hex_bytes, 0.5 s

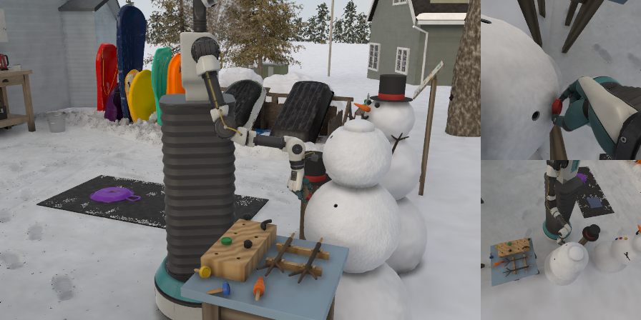R 292 694 1798, 56 77 32, -56 63 -54, 18, tips 14 24 124, 15 69 125, 6 45 63, -10 43 56, -22 41 51. Base. Camera 1451, 0 28 96, 100 0 0

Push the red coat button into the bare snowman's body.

7F38057FA800800800B117F772C8157F88C58158007F88398027EF82C7FE7EF812800800800
